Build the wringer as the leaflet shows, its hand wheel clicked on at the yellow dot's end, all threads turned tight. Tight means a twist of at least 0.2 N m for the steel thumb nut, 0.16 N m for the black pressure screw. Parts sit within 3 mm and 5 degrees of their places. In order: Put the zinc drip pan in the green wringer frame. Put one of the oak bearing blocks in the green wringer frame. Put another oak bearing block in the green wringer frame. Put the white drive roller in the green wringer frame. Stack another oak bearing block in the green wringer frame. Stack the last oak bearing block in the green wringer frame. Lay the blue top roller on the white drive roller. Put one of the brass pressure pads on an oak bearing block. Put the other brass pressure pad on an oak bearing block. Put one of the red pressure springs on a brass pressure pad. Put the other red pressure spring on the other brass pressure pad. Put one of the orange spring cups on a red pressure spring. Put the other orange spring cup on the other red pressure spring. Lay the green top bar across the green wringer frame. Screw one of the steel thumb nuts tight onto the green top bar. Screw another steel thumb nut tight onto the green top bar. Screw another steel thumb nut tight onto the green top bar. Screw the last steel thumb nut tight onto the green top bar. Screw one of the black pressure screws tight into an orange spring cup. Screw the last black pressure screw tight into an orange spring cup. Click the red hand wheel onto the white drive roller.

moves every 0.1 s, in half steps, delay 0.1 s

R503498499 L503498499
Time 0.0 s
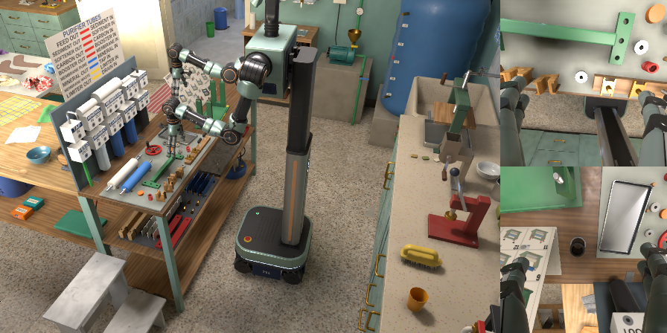C539 R399763753500600500473500404126t500425646i512574647m488574647e474730740 L406790654500600500527500596126t500575645i512426647m488426647e480755634

R503492499 L503492499
R503478499e498478503 L502478501e496480502
R503462499e499462502 L502462501e496462502
R504452501e498454503 L502452501e497454501
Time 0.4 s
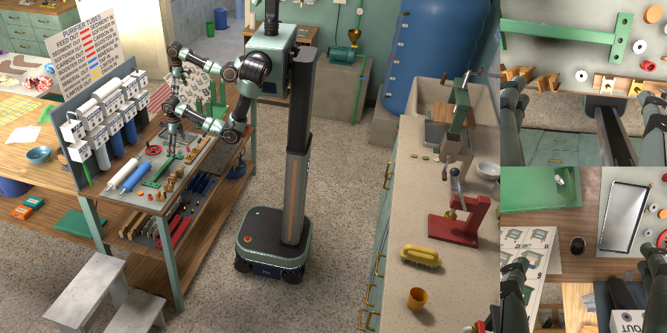C539 R399759753500600500473500404126t500425646i512574647m488574647e474728740 L406787654500600500527500596126t500575645i512426647m488426647e480754634

R504454501e498456503 L504454501e497458501
R503462502e498458503 L503460499e497458501
R502478501e501470503 L503476499e500470500
hold
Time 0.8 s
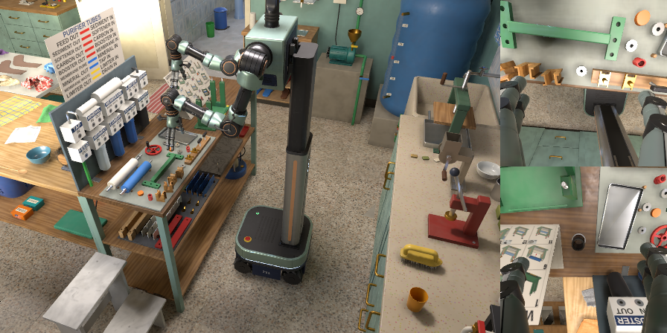C539 R399751753500600500473500404126t500425646i512574647m488574647e474719740 L406778654500600500527500596126t500575645i512426647m488426647e480745634

L502500501
hold
hold
hold
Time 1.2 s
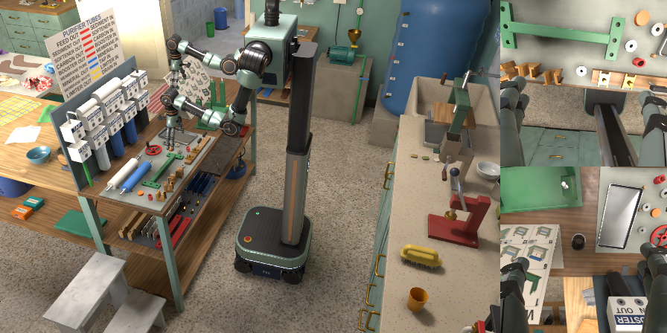C539 R399751753500600500473500404126t500425646i512574647m488574647e474718740 L406778654500600500527500596126t500575645i512426647m488426647e480743634

L507500497
L516508491498500499500
L531524479496500495500
L549540466492500490500
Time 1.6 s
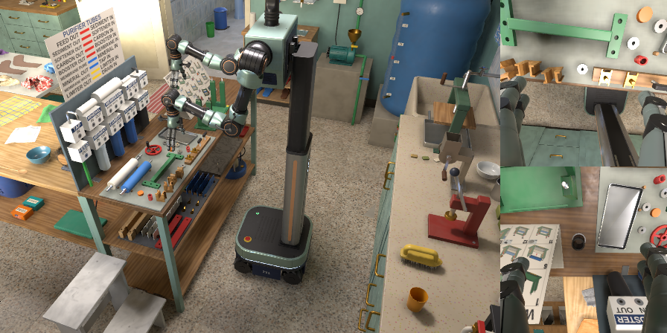C539 R399751753500600500473500404126t500425646i512574647m488574647e474718740 L408780653501600499527501596126t500575645i512426647m488426647e481743633

L570552453489498488500
L588558443487498487500
L602562438487500484500
L607558434486502481500
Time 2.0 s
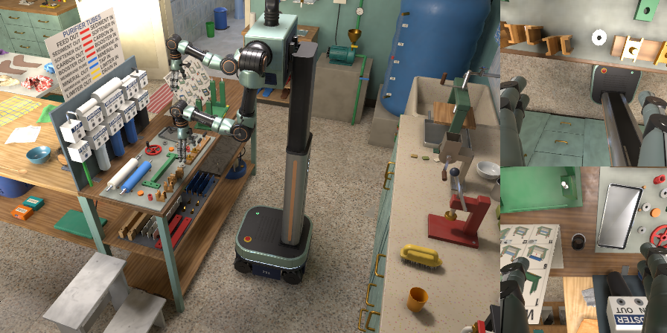C539 R399751753500600500473500404126t500425646i512574647m488574647e474718740 L424792642510599491527506596126t500575645i512426647m488426647e492746627

L610552432484502480500
L607542437485502483500
L601536442487502484500
L587524450488502485500
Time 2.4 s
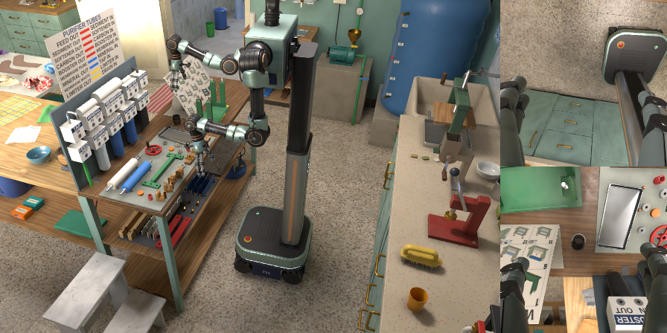C539 R399751753500600500473500404126t500425646i512574647m488574647e474718740 L448803628523595480530512595126t500575645i512426647m488426647e508746617

L569516462491502489500
L548508474493502493500
L526502486
L511500495
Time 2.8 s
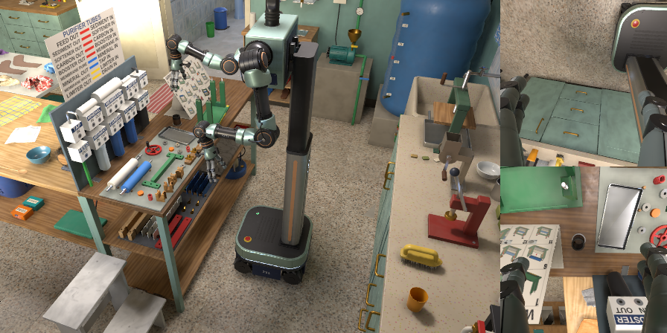C539 R399751753500600500473500404126t500425646i512574647m488574647e474718740 L460806620529592474532516593126t500575645i512426647m488426647e518744611

hold
hold
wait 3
L503496502
hold
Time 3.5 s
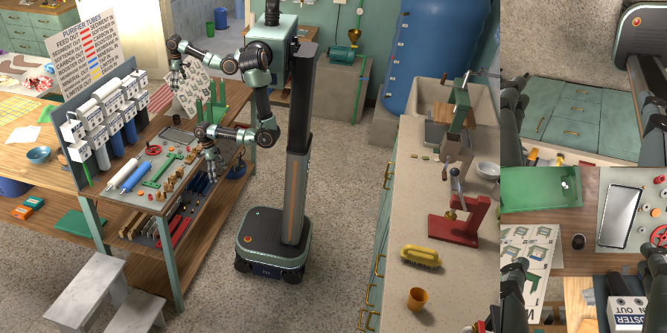C539 R399751753500600500473500404126t500425646i512574647m488574647e474718740 L461806619530592474532516593126t500575645i512426647m488426647e519743611

hold
hold
B501503502
B503512511
B506527525
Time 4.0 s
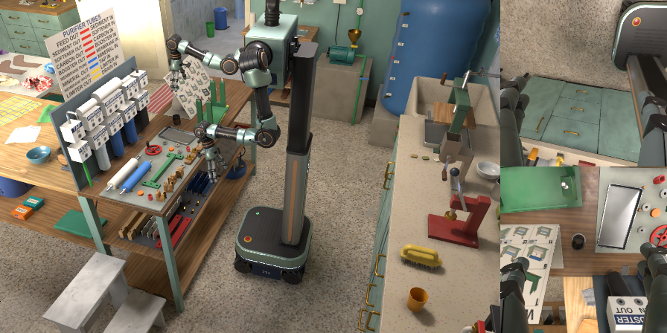C539 R399751753500600500473500404126t500425646i512574647m488574647e473718740 L461806619530592474532516593126t500575645i512426647m488426647e519743610

L498502492501500498500 B509542538
B511550545
B511553548
L502500494 B510547543
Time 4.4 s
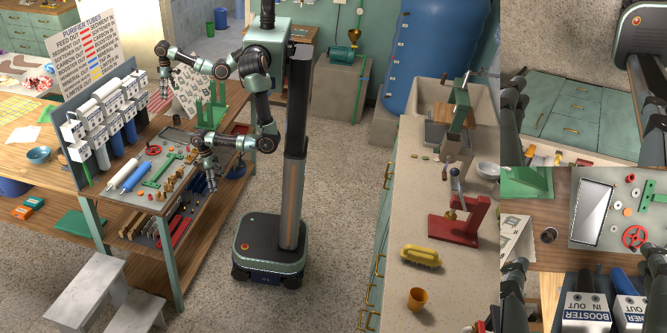C539 R385751725500600499483499401126t500425646i512574647m488574647e460717718 L460805598533592477522516596126t500575645i512426647m488426647e518743594

B508537534
B504522521
hold
hold
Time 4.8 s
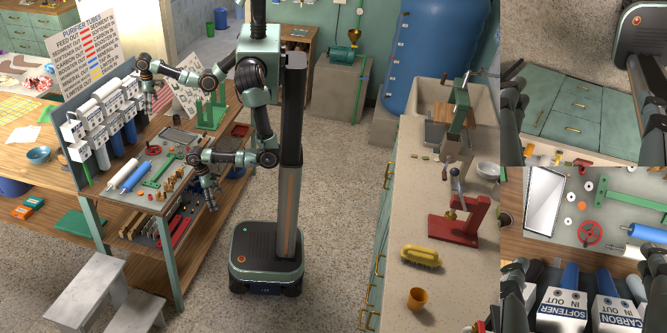C539 R373751690500600501493501400126t500425646i512574647m488574647e449718696 L461806573535592482512515598126t500575645i512426647m488426647e521743578

hold
hold
hold
hold
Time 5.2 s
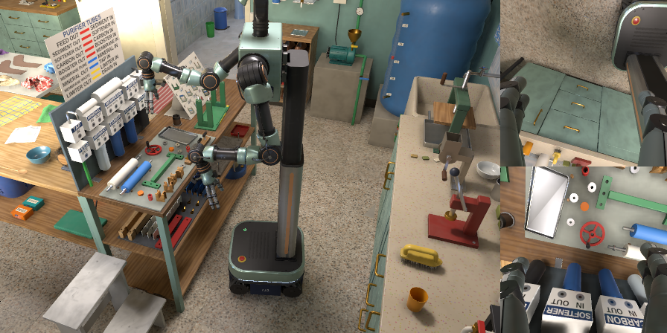C539 R374751694500600500493500400126t500425646i512574647m488574647e449718696 L462805576535592481512516598126t500575645i512426647m488426647e521743578

hold
hold
hold
hold
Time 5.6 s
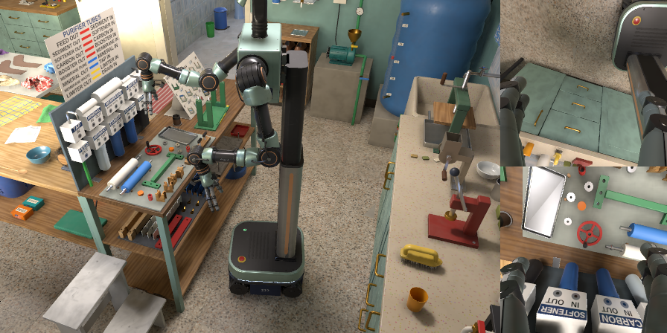C539 R374751692500600500494500400126t500425646i512574647m488574647e449718695 L462806574535592481512516598126t500575645i512426647m488426647e521743578

R498496499496504495500
R497496498495508489500
R504512512496512485500
R514536529497516483500
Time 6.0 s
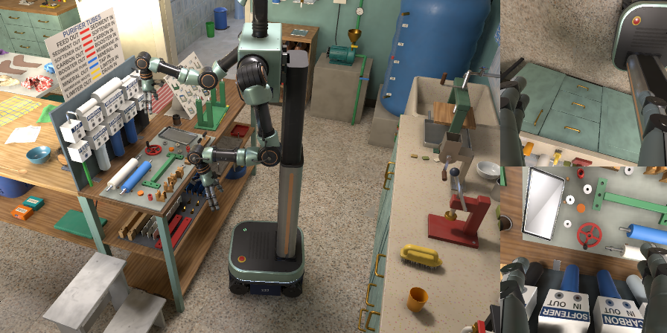C539 R373750692504600498491498400126t500425646i512574647m488574647e447716697 L462806575535592481512516598126t500575645i512426647m488426647e521743578

R525560545501516488500
R534576557502514494500
R538580559501512498500
R538576559502510501500
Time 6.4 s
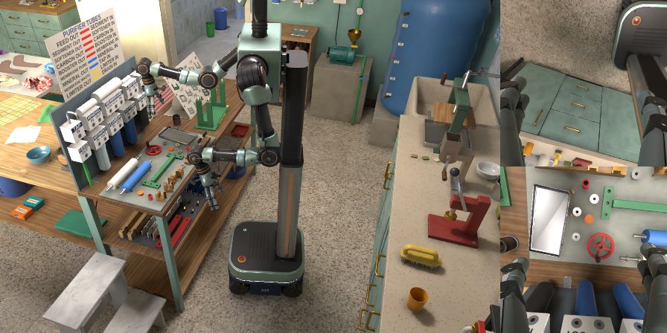C539 R378763701513599497479499402126t500425646i512574647m488574647e449719703 L462806575535592481512516598126t500575645i512426647m488426647e521743578

R538576559503510502500
R539576557505510503500
R542578559504512505500
R542574559504514508500
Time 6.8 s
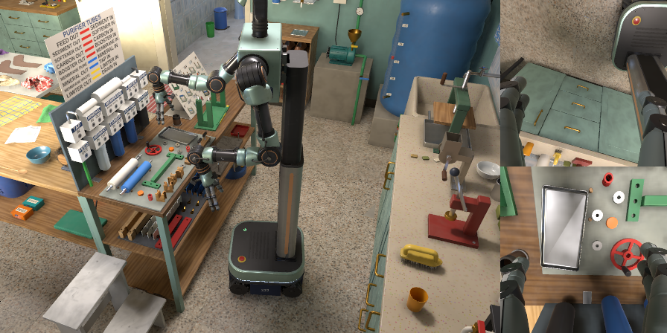C539 R386780713512599498472501404126t500425646i512574647m488574647e458729711 L462806575535592481512516598126t500575645i512426647m488426647e521743578

R537558546504518512500
R526536527504520515500
R511512505501516513500
R500494493502510508500
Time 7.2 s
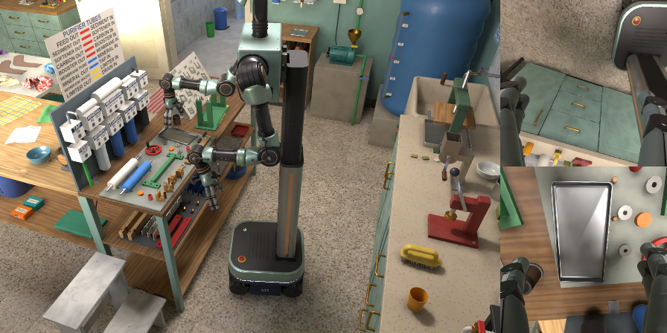C539 R393793723504600499460501409126t500425646i512574647m488574647e470736716 L462806575535592481512516598126t500575645i512426647m488426647e521743578

R495490489
hold
hold
hold
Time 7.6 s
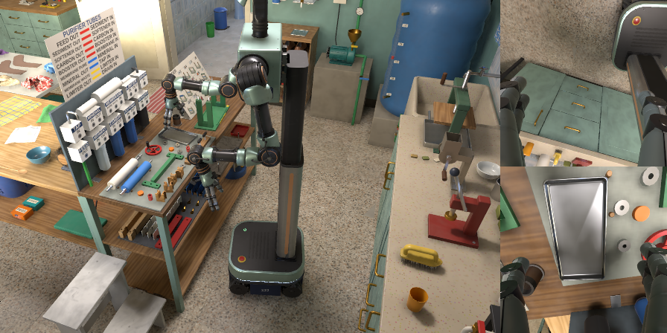C539 R392792722500600500456500410126t500425646i512574647m488574647e472737716 L462806575535592481512516598126t500575645i512426647m488426647e520743578

hold
hold
R503496499
R504496498
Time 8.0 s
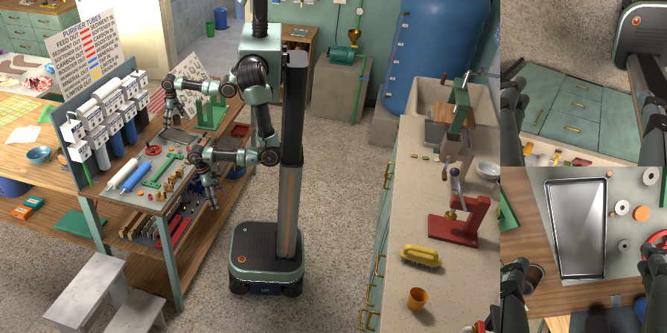C539 R392792722500600500456500410126t500425646i512574647m488574647e472737716 L462806575535592481512516598126t500575645i512426647m488426647e521743578

hold
hold
hold
R503514502t500502501i500498501m500498501
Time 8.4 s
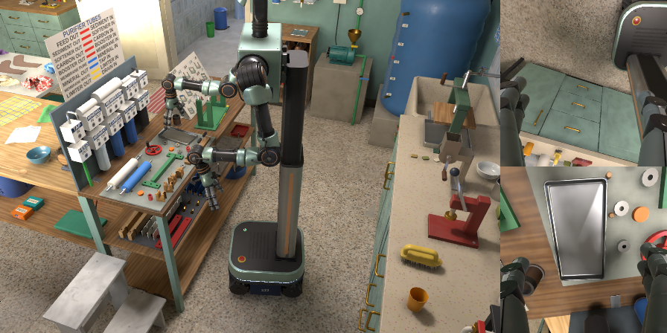C539 R392792722500600500456500410126t500425646i512574647m488574647e472737715 L462806575535592481512516598126t500575645i512426647m488426647e520743578

R508532503t500508503i500494502m500494502
R511554505t500503501i500498501m500498501
R513566506499502502500t500508503i500494502m500494502
R514568504t500513503i500490503m500490503
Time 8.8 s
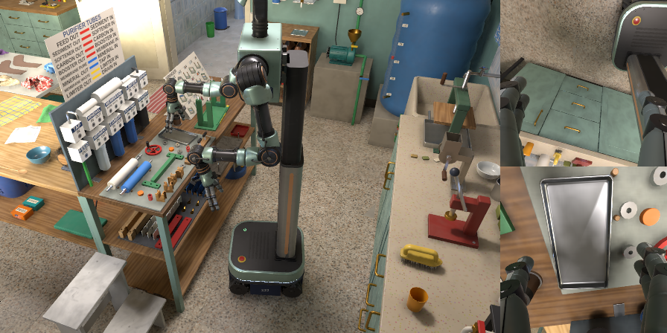C539 R394801722500600500456500410123t500430647i512570648m488570648e473738716 L462806575535592481512516598126t500575645i512426647m488426647e520743578

R509556504t500515504i500488503m500488503
R506548502t500511502
R504540501t500487495i500509496m500509496
R503530499
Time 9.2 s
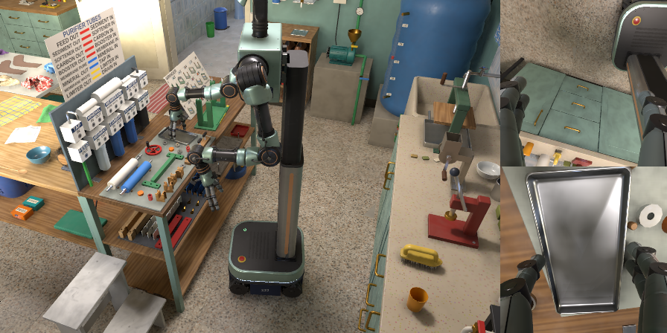C539 R395813723500600500455500411098t500444651i512559651m488559651e473738716 L462806575535592481512516598126t500575645i512426647m488426647e520743578

R503522499t500484494
R500510500t500493497
Rt500498500
Ri500501500m500501500
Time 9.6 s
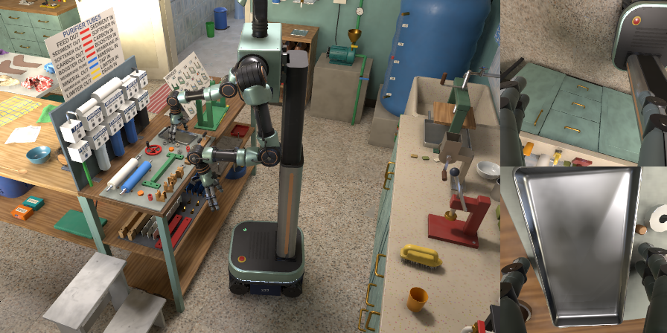C539 R395817723500600500455500411126t500426645i512571647m488571647e472737716 L462806575535592481512516598126t500575645i512426647m488426647e520743578

Rt500507501i500495500m500495500
Rt500513500i500488500m500488500
R502498501i500488500m500488500
Rt500509500i500489500m500489500
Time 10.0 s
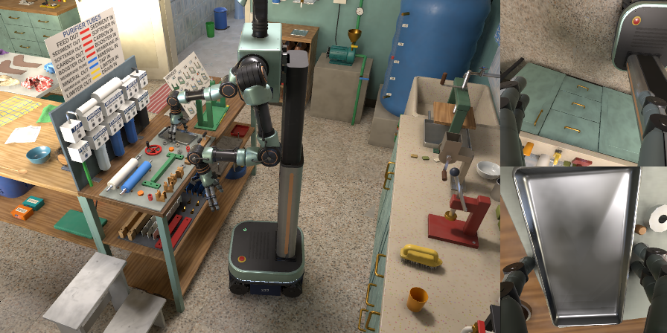C539 R395817723500600500455499411111t500435646i512563647m488563647e472737716 L462806575535592481512516598126t500575645i512426647m488426647e520743578

Rt500501500i500498500m500498500
Rt500502502i500496501m500496501
Rt500510503i500492502m500492502
Rt500516503i500488502m500487502
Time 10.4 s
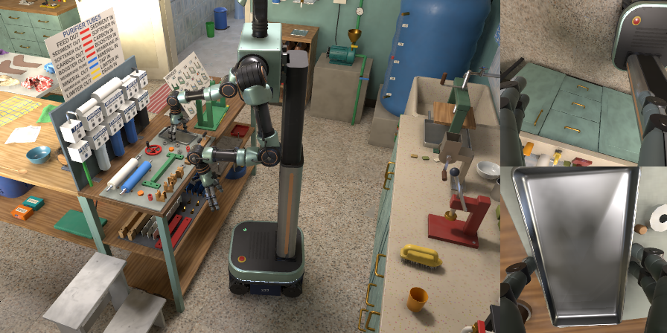C539 R395817723500600500455500411107t500436646i512560647m488560647e472737716 L462806575535592481512516598126t500575645i512426647m488426647e520743578

hold
Rt500518502i500485501m500485501
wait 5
R502500501
hold
hold
R502480501
R504456501
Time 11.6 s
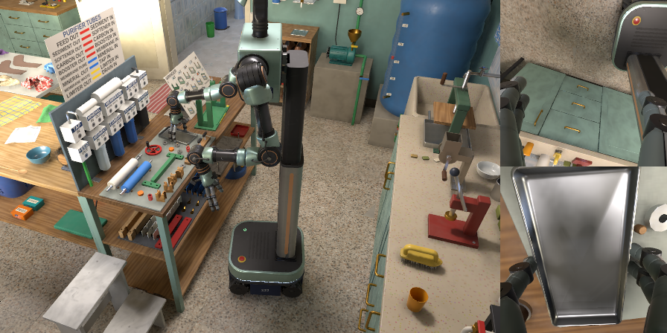C539 R395817723500600500455500411105t500437646i512559647m488559647e472737716 L462806575535592481512516598126t500575645i512426647m488426647e520743578

R514428497
R531414494
R557418487500506500500
R581434479500514500500
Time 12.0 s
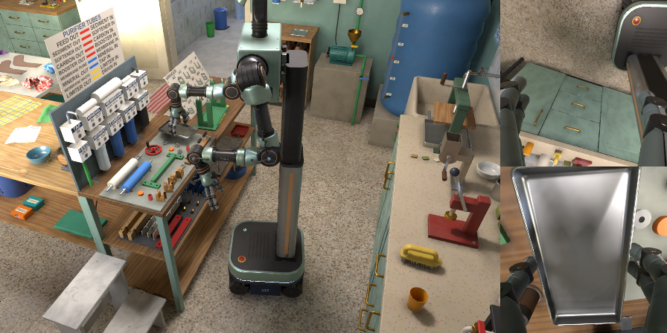C539 R398804722499600500455499411105t500437646i512558647m488559647e478740716 L462806575535592481512516598126t500575645i512426647m488426647e521743578

R597454473498524499500
R604470471498532499500
R605486472500540500500
R606496474501548498500
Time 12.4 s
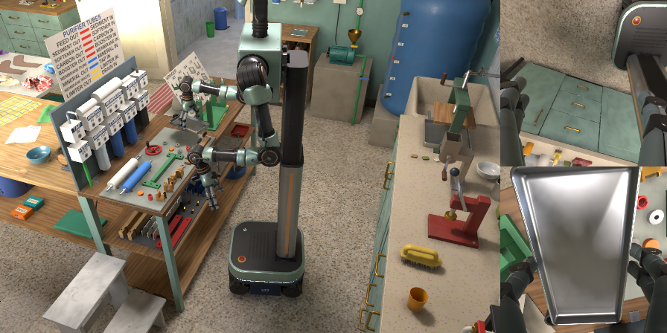C539 R417793717499600499441499419105t500437646i512558647m488559647e497746712 L462806575535592481512516598126t500575645i512426647m488426647e520743578

R610502479499558497500
R610508487498564499500
R608516497498566499500
R608522512498572499500
